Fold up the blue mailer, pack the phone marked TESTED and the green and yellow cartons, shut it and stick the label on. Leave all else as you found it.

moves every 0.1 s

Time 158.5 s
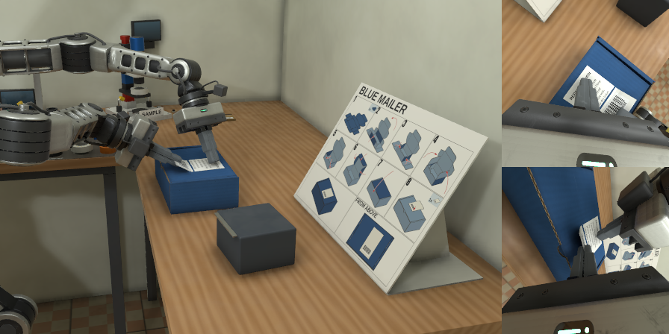C521 R463615551583550524548413514000e410575467 L482616555533586462425500434000e397564602

hold
hold
R500500500500500500515
hold
hold
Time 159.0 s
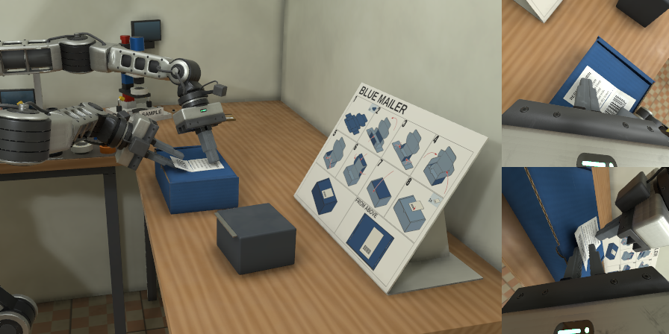C521 R463614551584549524547413514014e410575467 L482616555533586462425500434000e397564602

hold
R496501499
R492498498
R486494496
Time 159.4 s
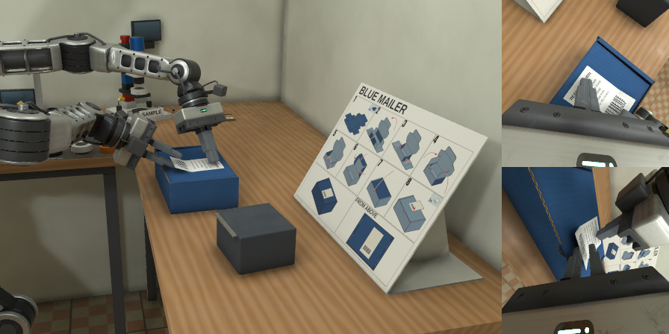C521 R462614551583550524548413514015e410574467 L482616555533586462425500434000e397564602

R482489494
R481484487
R485479476
R494477465 L498501500
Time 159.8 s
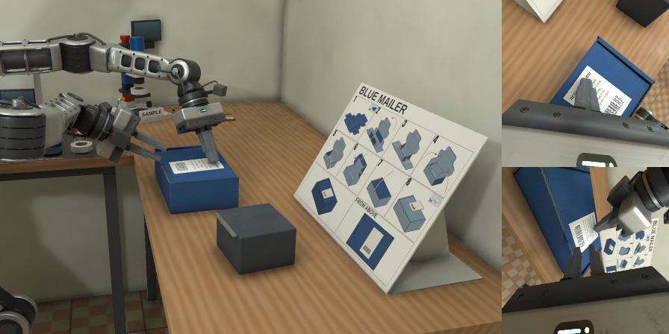C521 R454607545583550524548413514015e410571460 L482616555533586462425500434000e397564602

R504478458 L494494499e497490506
R511483456 L486491496
R513491455 L477493494
R512499459 L477503494
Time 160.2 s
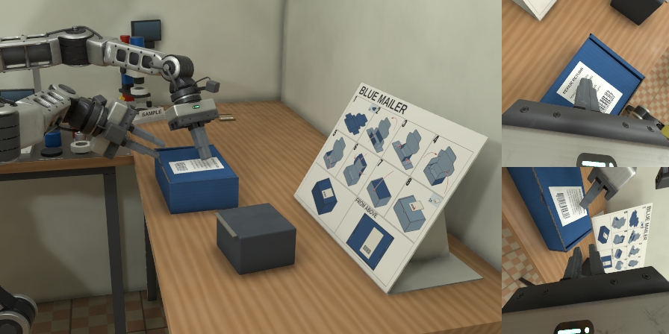C521 R456600527583550524548413514015e406566442 L477614553533586462425500434000e395560607

R511501466e488496469 L487510496
R507501477 L496512498
R503500489
L498499499
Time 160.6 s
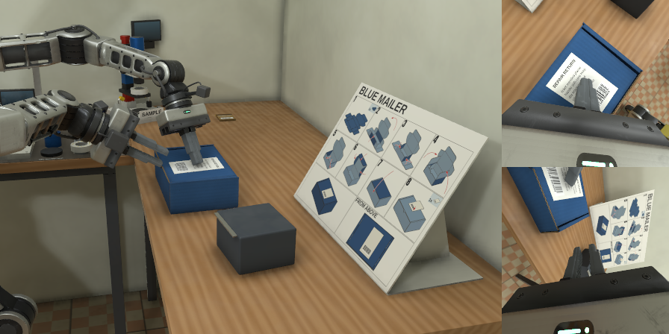C521 R459600516583550524548413514015e402565432 L473616552534586462425500434000e393560610

L494492498
L486488496
L477491493
L478502494
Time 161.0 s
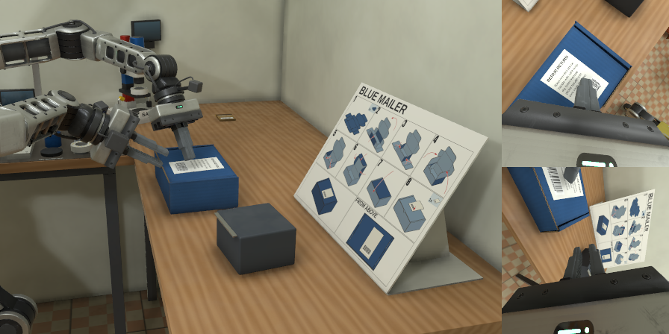C521 R459601516583550524548413514015e402565432 L469613551533586462425500434000e391556614

L487513497
L496515499
hold
hold
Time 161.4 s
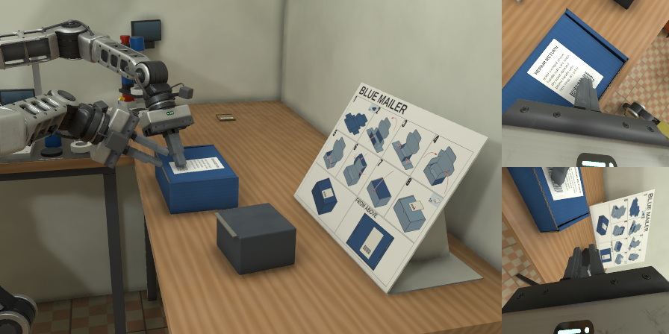C521 R459600516583550524548413514015e402565432 L464617550533586462425500434000e390557615

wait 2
R501500500
hold
R501500501
hold
R501500500
hold
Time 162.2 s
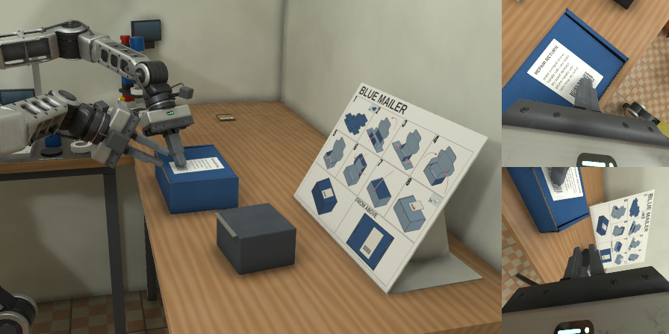C521 R460600517583550524548413514015e402565433 L464617550533586462425500434000e390557615

R501500499500500500540 L500501501500500501510
R502496495500500500540 L498484506500500501508
R503491491500500500524 L496466514501500500531
R503487489 L494456521
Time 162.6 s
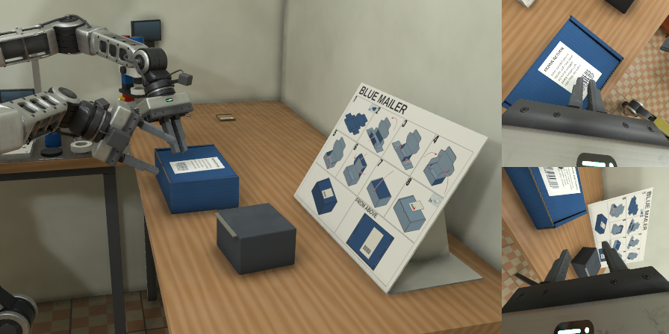C521 R461598514583550524548413514060e401564431 L463607554533586463425501434010e388554618

R503487489 L492460527500500500540
R503489489 L492462531500500501540
R503490490 L491466530500500501540
R502493493 L494478518500500500532
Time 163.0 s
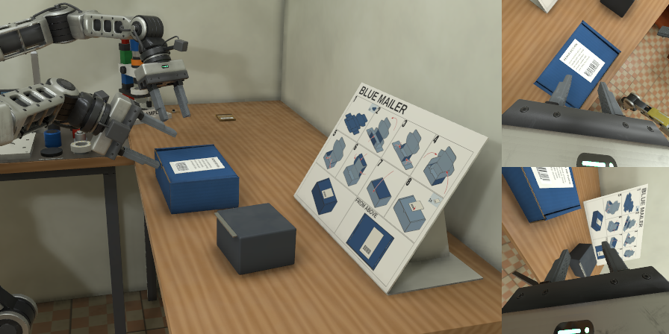C521 R462593510583550524548413514060e399562427 L460592566533587462425500434050e381549625

L498493506
hold
hold
hold
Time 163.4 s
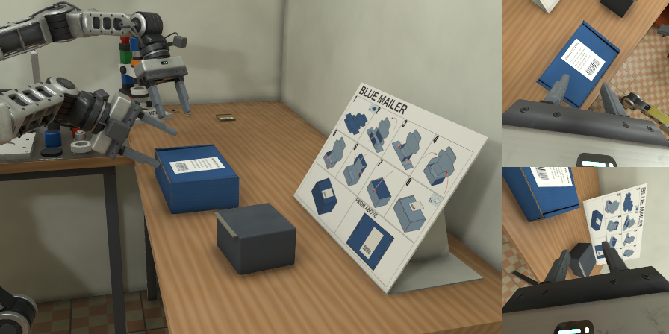C521 R462593509583550524548413514060e398561426 L459591567533587462425500434060e380548626

hold
hold
hold
hold
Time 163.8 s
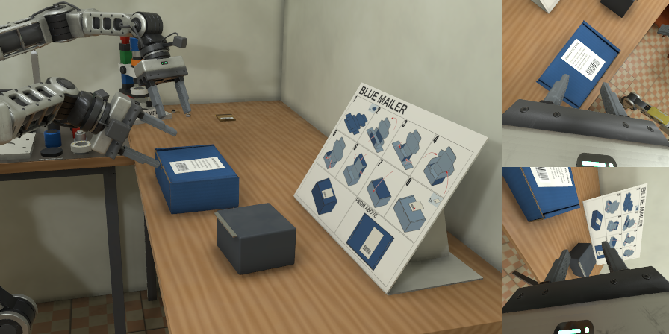C521 R462593509583550524548413514060e398561426 L459591567533587463425500434060e380548626

hold
hold
hold
hold
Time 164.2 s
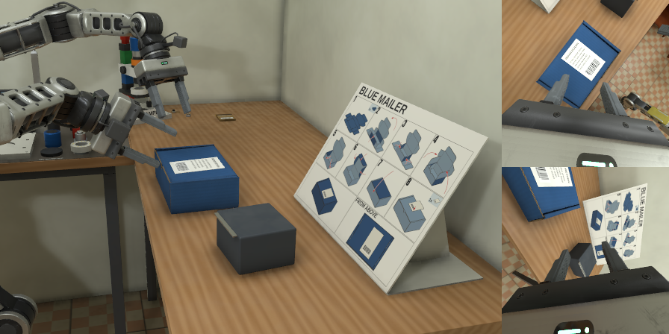C521 R462593509583550524548413514060e398561426 L459592567533587463425500434060e380548626

done
